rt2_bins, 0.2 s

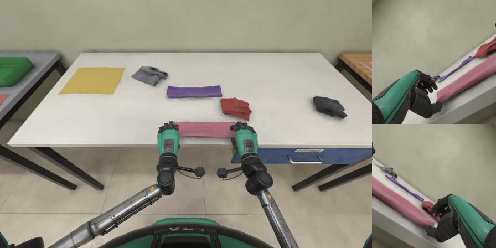R 455 -192 838, 71 1 -70, 70 1 71, 30, tips 15 24 124, 21 69 125, 4 69 125, -13 70 122, -28 71 109. L 456 46 837, 71 1 -70, -70 -1 -71, 30, tips 15 -24 124, 21 -69 125, 4 -69 125, -12 -70 121, -27 -72 109. Base. Head 0 49. Camera 104 0 1359, 61 0 -79, 0 -100 0

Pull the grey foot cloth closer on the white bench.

0 119 127 137 128 140 128 175 128 128 128 128 128 128 128 128 128 128 128 128 128 128 128 119 130 136 128 139 128 173 128 128 128 128 128 128 128 128 128 128 128 128 128 128 128 128 128 128 128 128
